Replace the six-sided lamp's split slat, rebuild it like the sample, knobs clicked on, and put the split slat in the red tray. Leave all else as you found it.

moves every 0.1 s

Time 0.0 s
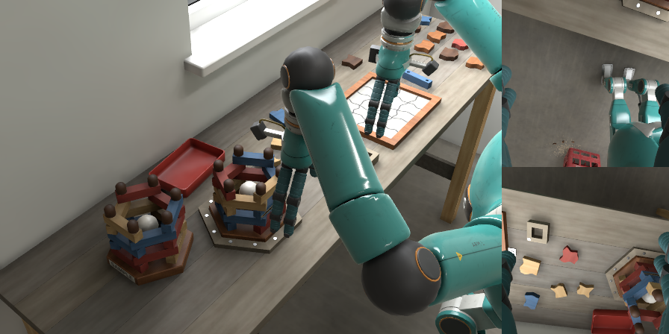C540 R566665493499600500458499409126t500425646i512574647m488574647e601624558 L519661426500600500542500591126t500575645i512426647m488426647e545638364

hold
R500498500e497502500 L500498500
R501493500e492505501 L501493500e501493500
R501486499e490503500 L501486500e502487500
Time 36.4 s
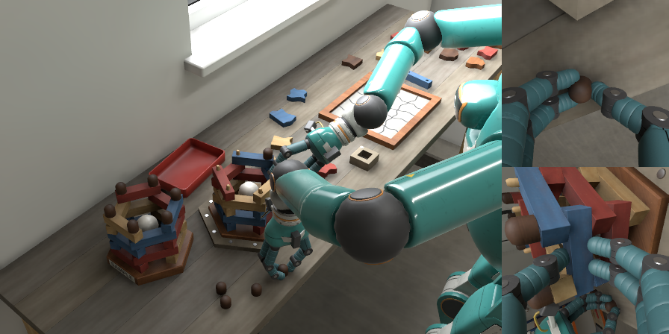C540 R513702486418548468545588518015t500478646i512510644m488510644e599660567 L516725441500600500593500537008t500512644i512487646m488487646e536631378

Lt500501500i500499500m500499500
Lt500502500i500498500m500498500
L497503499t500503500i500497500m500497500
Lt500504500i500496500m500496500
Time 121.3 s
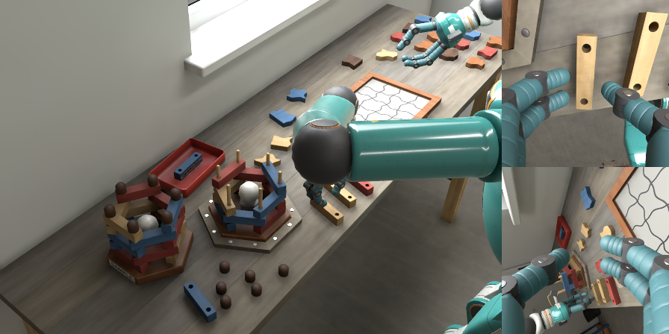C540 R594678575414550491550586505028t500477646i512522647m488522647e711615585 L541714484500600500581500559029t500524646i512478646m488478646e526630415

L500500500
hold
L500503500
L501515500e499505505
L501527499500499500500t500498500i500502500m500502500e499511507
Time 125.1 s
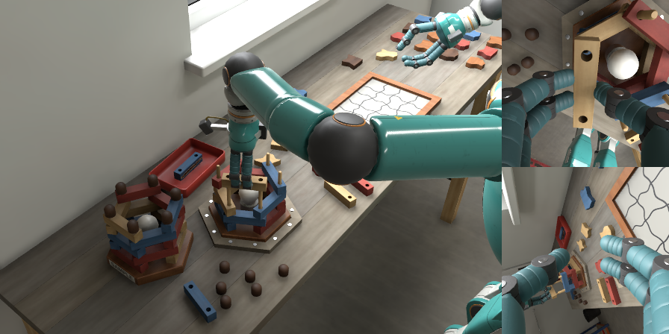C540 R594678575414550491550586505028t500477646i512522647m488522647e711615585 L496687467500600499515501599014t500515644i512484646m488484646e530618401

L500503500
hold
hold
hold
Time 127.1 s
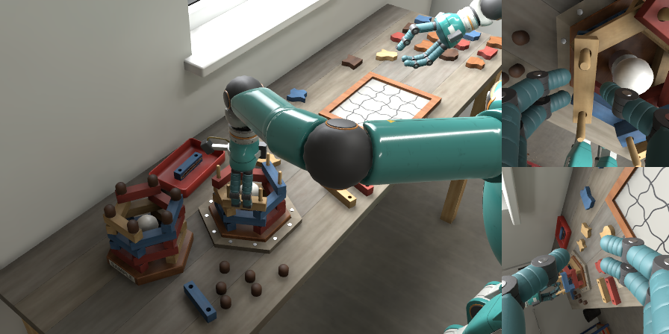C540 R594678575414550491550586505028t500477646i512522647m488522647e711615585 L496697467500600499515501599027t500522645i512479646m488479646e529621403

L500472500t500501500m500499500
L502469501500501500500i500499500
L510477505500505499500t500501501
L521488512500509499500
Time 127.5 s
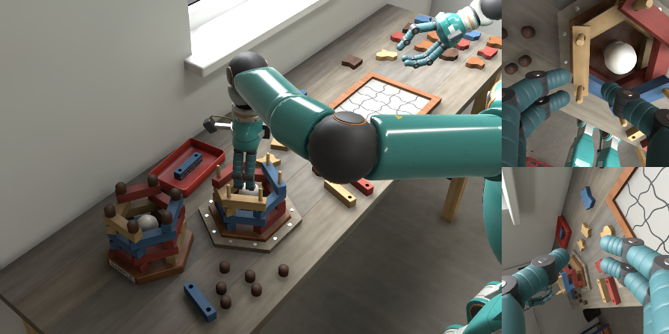C540 R594678575414550491550586505028t500477646i512522647m488522647e711615585 L499687469500600500520500598029t500523645i512478646m488478646e530617401

L536496521500515500500
L547499527500520500500
L553502529500522500500e496499517
L554504530500523500500e495501521
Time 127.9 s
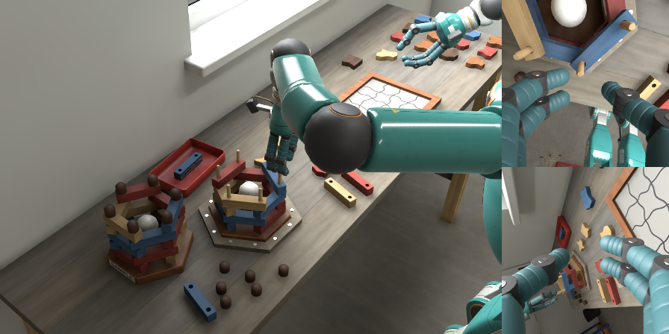C540 R594678575414550491550586505028t500477646i512522647m488522647e711615585 L519687480499600499548501588029t500524646i512478646m488478646e529617405

L553508530500523499500e495503526
L552513529500522499500
L549521527500520499500
L545532524500519499500
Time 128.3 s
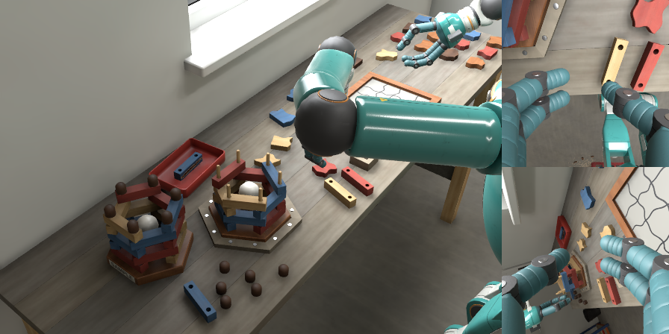C540 R594678575414550491550586505028t500477646i512522647m488522647e711615585 L541694493500600499573501568029t500524646i512478646m488478646e526620419

L534542519501515500500
L524547513501510500500
L513541506500505499500e499521516
L505529502500502500500
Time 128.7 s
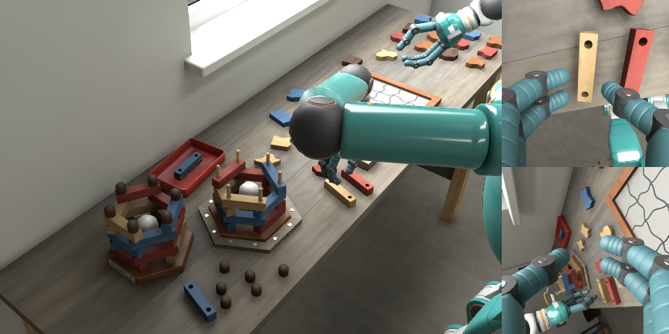C540 R594678575414550491550586505028t500477646i512522647m488522647e711615585 L550712497500600499581500558029t500524646i512478646m488478646e525630430

L501515500
L500504500501500500500
hold
hold
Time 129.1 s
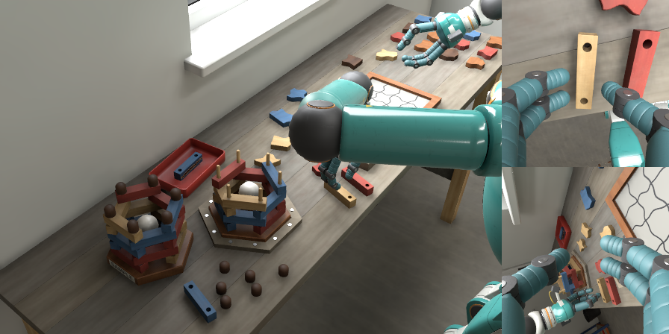C540 R594678575414550491550586505028t500477646i512522647m488522647e711615585 L550714497500600500581500558029t500524646i512478646m488478646e525632430

L500515500
L501529500t500497500i500502500m500502500
L501526499t500493498i500504499m500504499
L500514500t500496500i500502500m500503500
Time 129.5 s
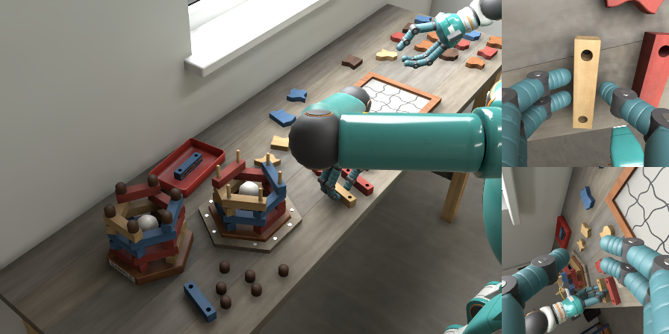C540 R594678575414550491550586505028t500477646i512522647m488522647e711615585 L550723497500600500581500558023t500520645i512480646m488480646e525637432

Lt500495500i500504500m500504500
Li500503501m500504501
L500500500i500504500
Lt500493497i500504498m500505498
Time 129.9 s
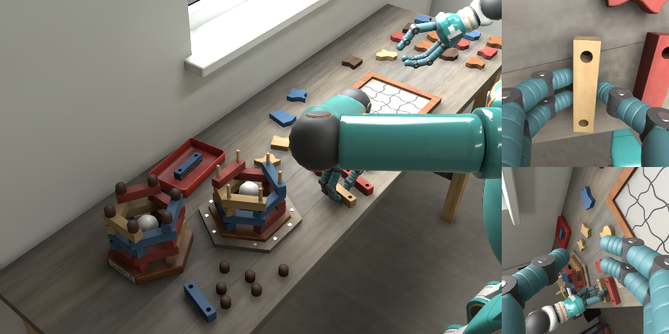C540 R594678575414550491550586505028t500477646i512522647m488522647e711615585 L551724497500600500581500558018t500517646i512482647m488483647e526638432

Lt500481491i500513495m500514494
L500498500t500474486i500518492m500519491
L500485500t500478489i500516494m500517493
L499470500500501500500i500517494m500518493
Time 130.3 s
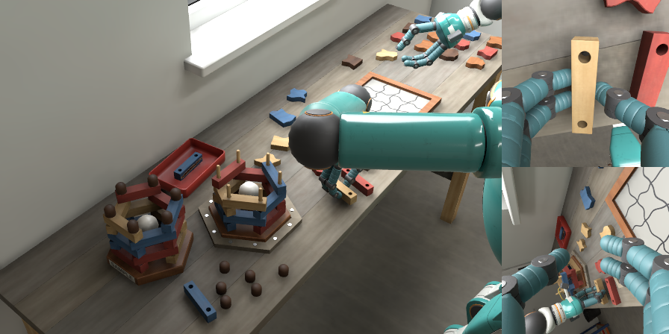C540 R594678575414550491550586505028t500477646i512522647m488522647e711615585 L550720497500600500582500558014t500515644i512483646m488484646e525637431

L493457497500506500500i500517493
L486449492500512500500t500479490
L476450486499521500500
L468456480499529500500
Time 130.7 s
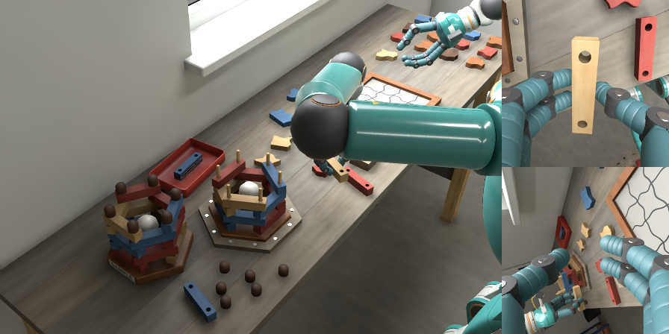C540 R594678575414550491550586505028t500477646i512522647m488522647e711615585 L543699493500600500593500537014t500515644i512483646m488484646e525625423

L461463476499535500500e505476465
L457468474499539500500
L454473473499542500500
L453478472499543500500
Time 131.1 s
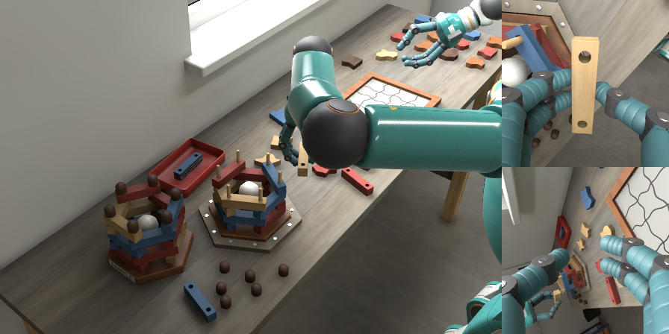C540 R594678575414550491550586505028t500477646i512522647m488522647e711615585 L524686481500600500598500480014t500515644i512483646m488484646e528617408

L455484473499540500500
L461492476499536500500t500480491i500516494m500517493
L474503484500525500500
L486511492500514501500
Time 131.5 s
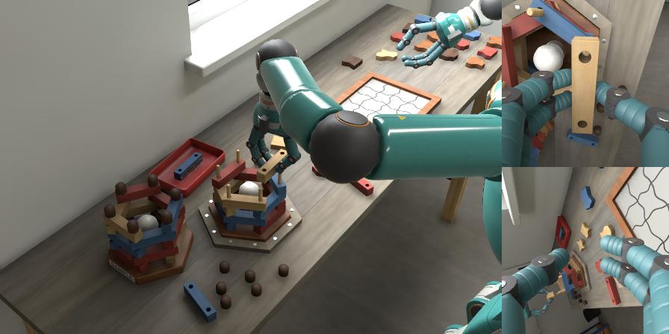C540 R594678575414550491550586505028t500477646i512522647m488522647e711615585 L509685472500600501579501439014t500515644i512483646m488484646e530617400

L494509497
Lt500481491
Li500515494m500516493
L501500500
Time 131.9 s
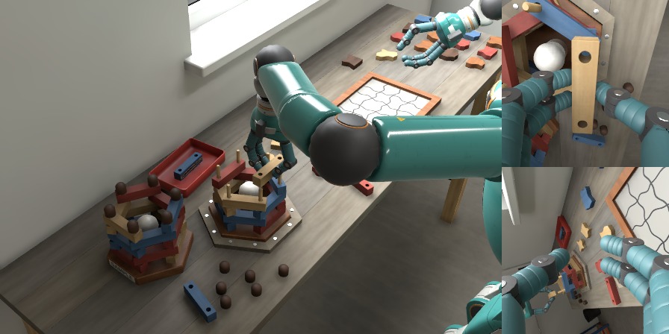C540 R594678575414550491550586505028t500477646i512522647m488522647e711615585 L509686472499600501578501438014t500515644i512483646m488484646e530617400

L501501500t500482492
L500502500500501500500
L500504499
L501505499501501500500
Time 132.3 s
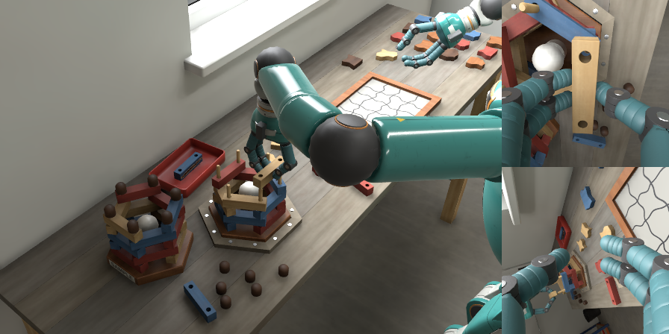C540 R594678575414550491550586505028t500477646i512522647m488522647e711615585 L509687472499600501578501437014t500515644i512483646m488484646e530618400

L501505499
L500504499
L500505499
L500505500
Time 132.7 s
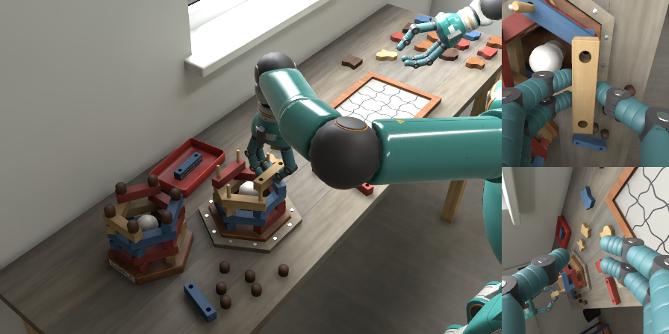C540 R594678575414550491550586505028t500477646i512522647m488522647e711615585 L509689472499600501577501437014t500515644i512483646m488484646e530618399

L500505500
hold
hold
hold
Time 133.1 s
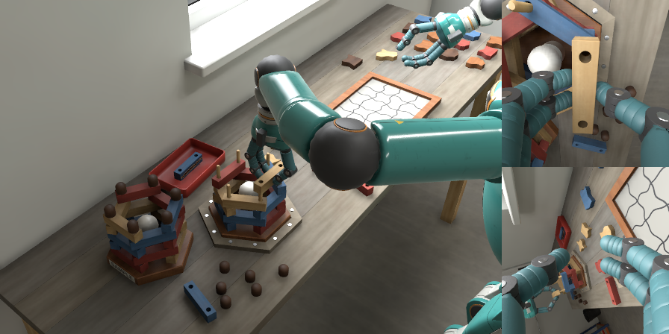C540 R594678575414550491550586505028t500477646i512522647m488522647e711615585 L509690471499600501577501437014t500515645i512483646m488484646e530619399

L500509500
L500517500
L500518500
L500512501t500486494i500511496m500512495e499501503
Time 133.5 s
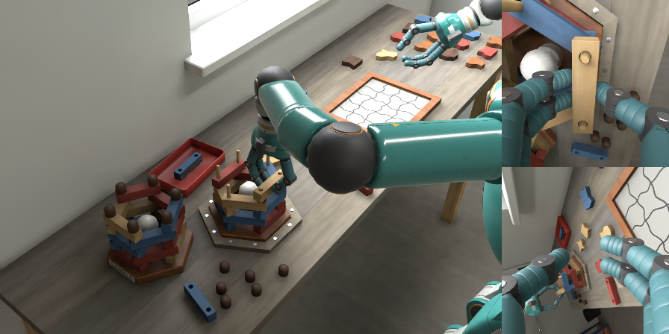C540 R594678575414550491550586505028t500477646i512522647m488522647e711615585 L509696472499600501577501437014t500515645i512483646m488484646e530621400

Lt500495499i500504499m500504499
L501501500t500501500i500499500m500499500
Lt500502500i500498500m500498500
Lt500503500i500497500m500497500
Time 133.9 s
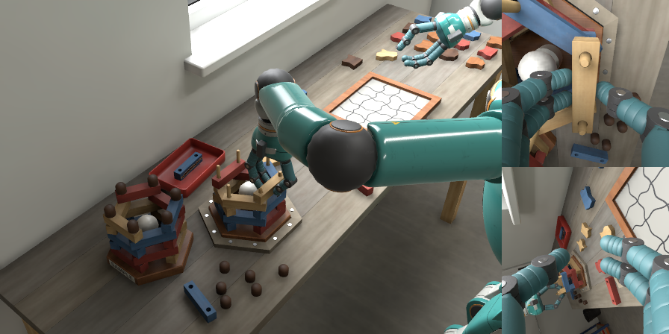C540 R594678575414550491550586505028t500477646i512522647m488522647e711615585 L510697472499600502577501437019t500517645i512481646m488482646e530620400

Lt500503500i500497500m500497500
Li500497500
Lt500504500m500498500
hold
Lt500503500m500499500
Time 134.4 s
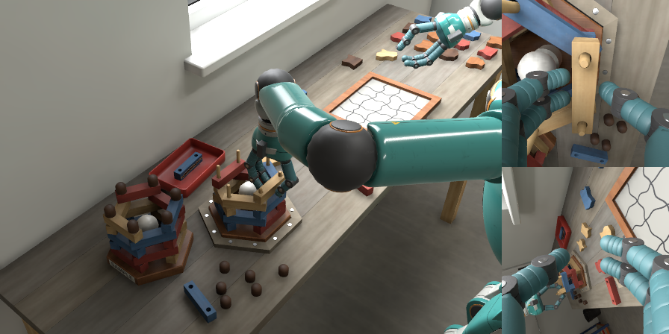C540 R594678575414550491550586505028t500477646i512522647m488522647e711615585 L510697472499600501577501437026t500522645i512478646m488479646e530620400

L499499500m500499500
L499494500
L500487500
L500480500
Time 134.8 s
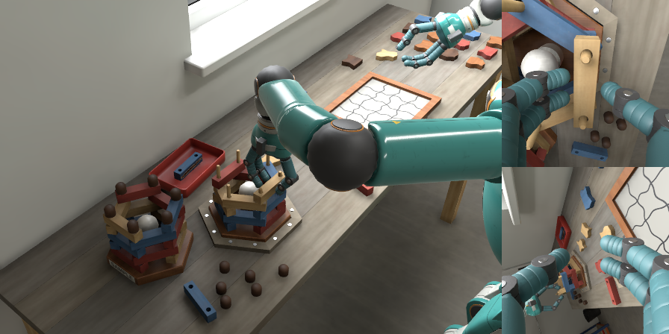C540 R594678575414550491550586505028t500477646i512522647m488522647e711615585 L509694472499600502577501437028t500523645i512478646m488478647e530619400

L499476499500499499500
L493480491500493499500
L485489479500485500500
L475502464500474500500
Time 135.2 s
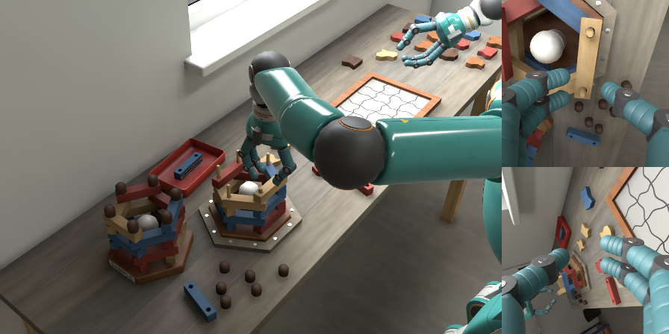C540 R594678575414550491550586505028t500477646i512522647m488522647e711615585 L506686467500600502584501445028t500523645i512478646m488478647e532616396

L468512453500465500500
L464518448499461500500
L463521448499461500500
L464525450500461500500
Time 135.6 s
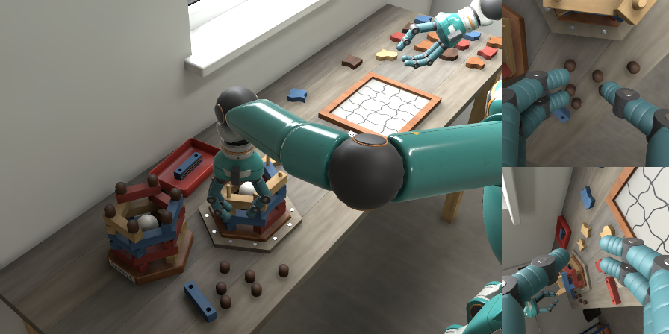C540 R594678575414550491550586505028t500477646i512522647m488522647e711615585 L492693446500600501600500498028t500523645i512478646m488478647e536617387

L465527451500462500500
L467532453499465500500e500506499
L471535458499469500500
L480532472500479501500
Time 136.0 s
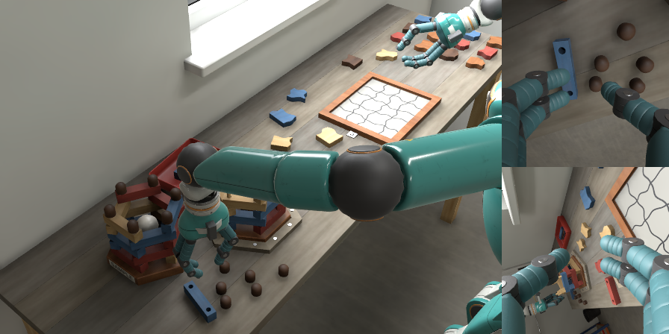C540 R594678575414550491550586505028t500477646i512522647m488522647e711615585 L478707426501600500587499549028t500523645i512478646m488478647e535621387

L490527485500489501500
L496516494499496501500
hold
hold
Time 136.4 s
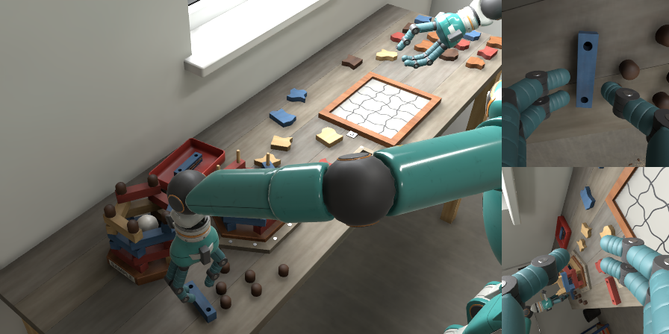C540 R594678575414550491550586505028t500477646i512522647m488522647e711615585 L475714422500600500582500558028t500523645i512478646m488478647e534624388

L500499501500500500500
hold
L500503501
L500516500
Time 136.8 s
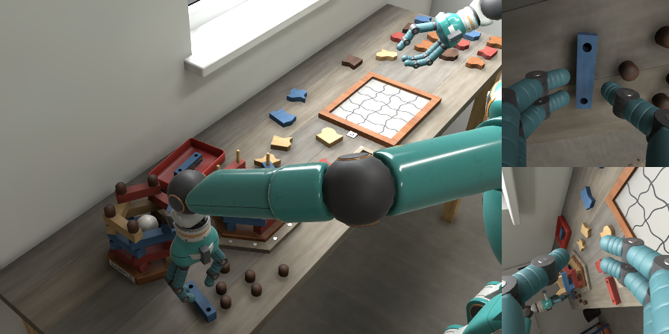C540 R594678575414550491550586505028t500477646i512522647m488522647e711615585 L475715422500600500582500558028t500523645i512478646m488478647e534624388

L501528500500501500500t500498500i500502500m500502500
L501525500t500494498i500504499m500505498
L500514500t500498500i500502500m500503500
L500506500t500497501i500503501m500504501
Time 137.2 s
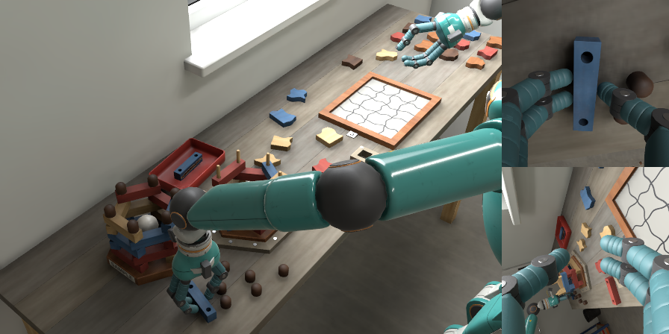C540 R594678575414550491550586505028t500477646i512522647m488522647e711615585 L475724422500600500582500557022t500520645i512481646m488481646e532629390

Lt500498501i500503501m500503501
Lt500496500i500504500m500504500
Lt500493498i500505498m500506498
Lt500483493i500512495m500513495
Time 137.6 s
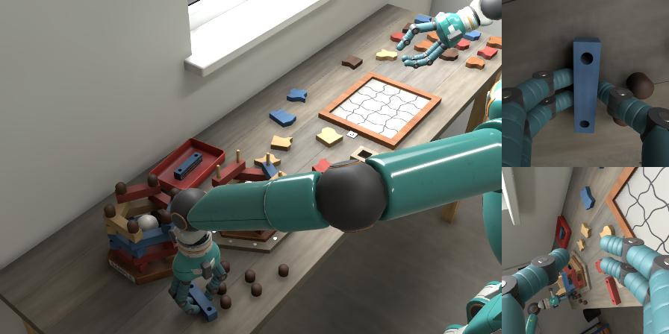C540 R594678575414550491550586505028t500477646i512522647m488522647e711615585 L475725422500600500582500557016t500517645i512483646m488484646e532629391

L500497500t500476488i500518492m500519492
L500485500t500479490i500517494m500517493
L500470502500499500500m500517493
L503454510500497500500i500516494
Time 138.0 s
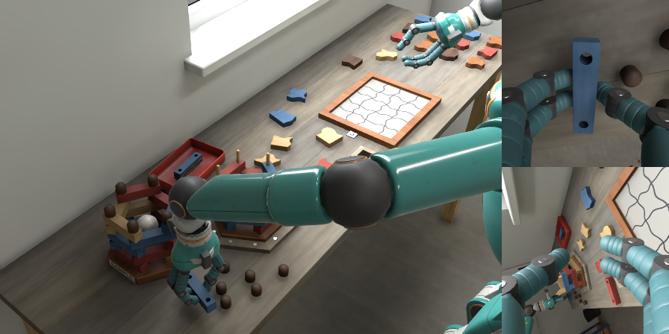C540 R594678575414550491550586505028t500477646i512522647m488522647e711615585 L475716423500600500581500558014t500516644i512484646m488485646e533626389

L507446519500494500500t500481491
L512448533500489500500t500482492i500515494m500516494
L517456545500485500500
L519465554500483500500m500515494
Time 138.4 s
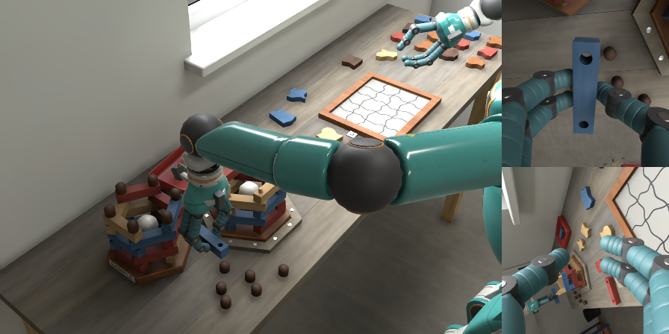C540 R594678575414550491550586505028t500477646i512522647m488522647e711615585 L481694438499600500570500571014t500516645i512484646m488485646e535618388

L521473558500482500500t500483492i500514494e491494523
L522478560500480500500i500514495e489496529
L522481562500480500500t500483493e489498533
L522485562500480500500e489500538
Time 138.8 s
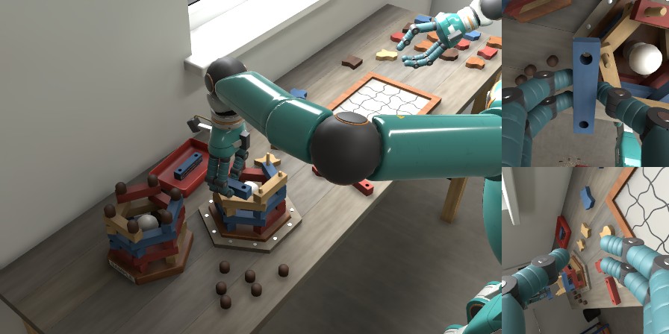C540 R594678575414550491550586505028t500477646i512522647m488522647e711615585 L490685465500600499547501588014t500516645i512484646m488485646e530617400

L522488563501479500500e490500542
L522493562501479500500e492501545
L522499558500481500500e494503546
L516505543501486500500t500484493i500513495m500514495
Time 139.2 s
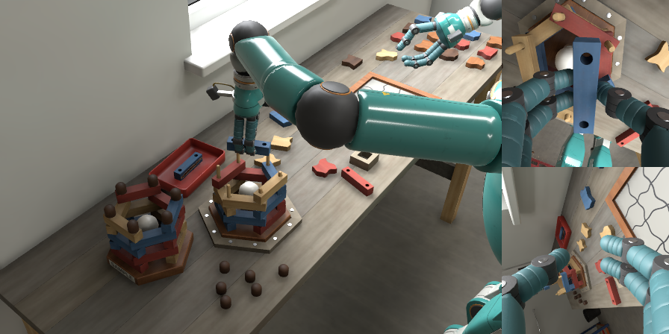C540 R594678575414550491550586505028t500477646i512522647m488522647e711615585 L499683490500600499520501598015t500516645i512484646m488485646e527617419

L509512525501492500500i500512495m500513495
L504510510501496500500t500485493
hold
L500501500500500500500
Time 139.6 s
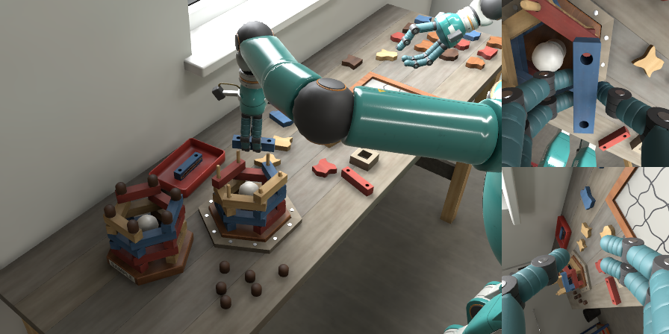C540 R594678575414550491550586505028t500477646i512522647m488522647e711615585 L501686494500600500515500599015t500516645i512484646m488485646e526619424

hold
Lt500483492i500513495m500514494
L499502499500501500500
L499504500
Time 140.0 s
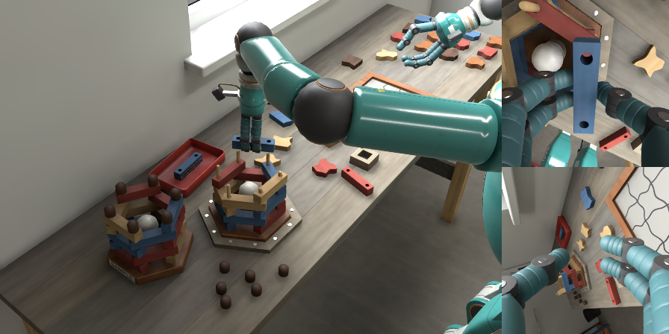C540 R594678575414550491550586505028t500477646i512522647m488522647e711615585 L501686494500600500516500599014t500516645i512484646m488485646e526619424

L499505500500501500500
L500505501
L500505500500501500500
L500505500
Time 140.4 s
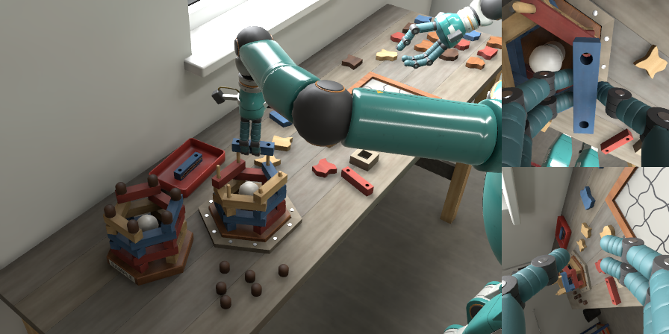C540 R594678575414550491550586505028t500477646i512522647m488522647e711615585 L500689495500600499517500599014t500516645i512484646m488485646e526620425

L500504500
L500504500
hold
Lt500482492i500514495m500515494
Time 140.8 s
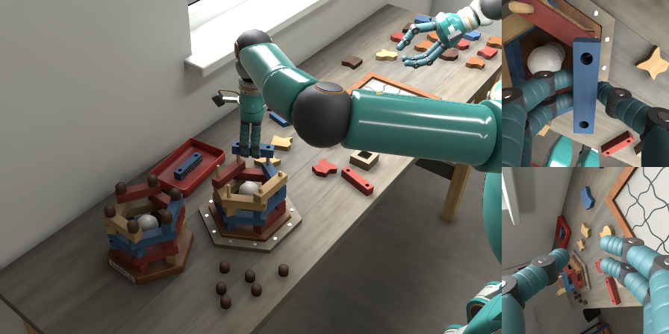C540 R594678575414550491550586505028t500477646i512522647m488522647e711615585 L500690495500600500517500599014t500516645i512484646m488485646e526621425

L500500500
hold
L500502500
L500509500
L500517500
L500517500
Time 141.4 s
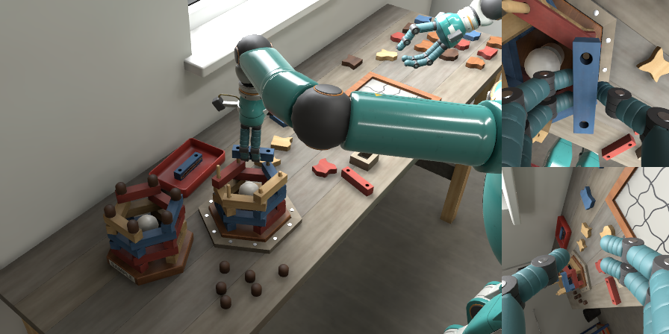C540 R594678575414550491550586505028t500477646i512522647m488522647e711615585 L500694495500600499517501599014t500516645i512484646m488485646e526623425

L500512500t500487495i500510496m500511496
Lt500496499i500504499m500504499
L500502500t500501500i500499500m500499500
Lt500502500i500498500m500498500
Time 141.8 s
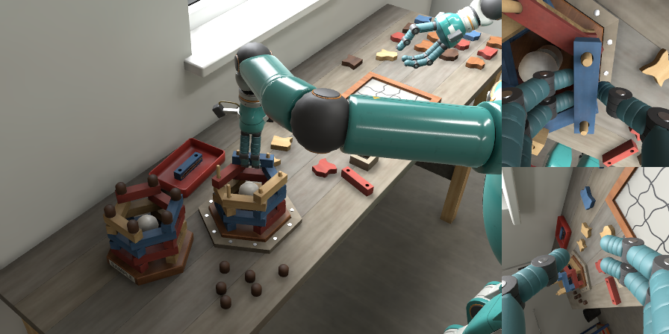C540 R594678575414550491550586505028t500477646i512522647m488522647e711615585 L500697495500600500517500599017t500517645i512483646m488484646e525624425

Lt500503500i500497500m500497500
Lt500503500i500496500m500496500
hold
Lt500502500m500497500
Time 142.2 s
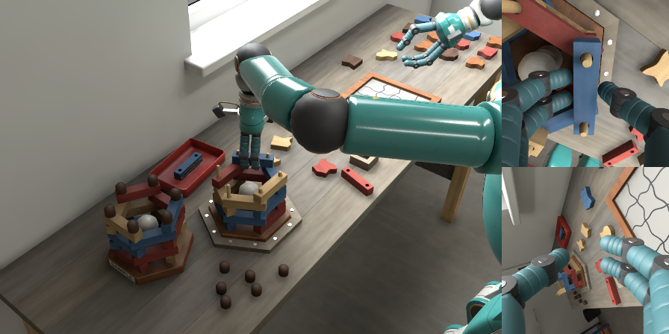C540 R594678575414550491550586505028t500477646i512522647m488522647e711615585 L500697495500600500517500599024t500521645i512479646m488480646e525624425

Lt500502500i500498500m500498500
Lt500502500m500498500
L500497500
L500482500t500501500
L502468501
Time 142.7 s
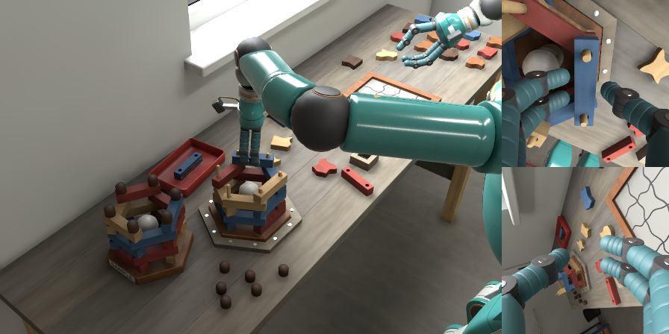C540 R594678575414550491550586505028t500477646i512522647m488522647e711615585 L500692495500600500517500599028t500523645i512478646m488478646e526623425

L512469503500504500500
L524479505500509500500
L541496508500515500500
L555511511500520499500e501498504
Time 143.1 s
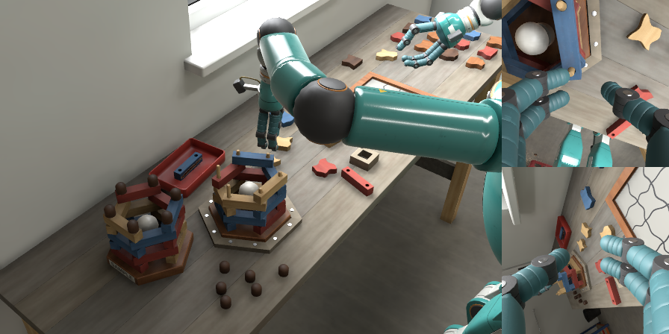C540 R594678575414550491550586505028t500477646i512522647m488522647e711615585 L514686497499600500533500594029t500523645i512478646m488478646e526618424

L562522513499523499500
L562526513500523500500
L561531512500522499500
L559531512500522499500
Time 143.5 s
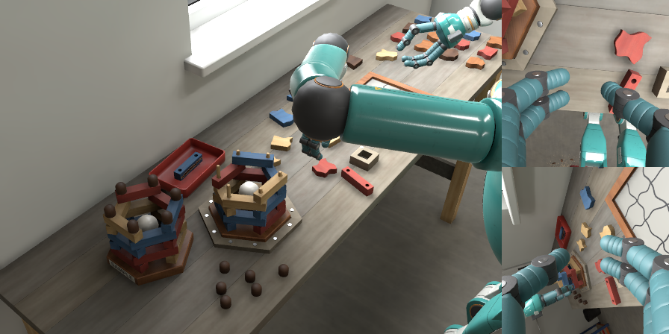C540 R594678575414550491550586505028t500477646i512522647m488522647e711615585 L540698503500600500563501578029t500523645i512478646m488478646e526622430

L557533512500521499500
L553535511500519499500
L539531508501514500500e504517526
L523525504501509500500e503513517
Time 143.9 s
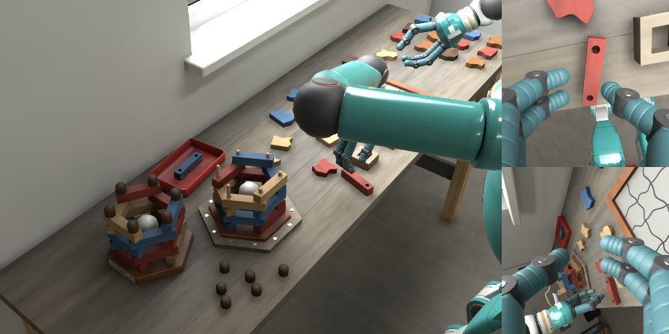C540 R594678575414550491550586505028t500477646i512522647m488522647e711615585 L560712507500600500580501560029t500523645i512478646m488478646e527630443

L510514502e502508508
hold
hold
hold
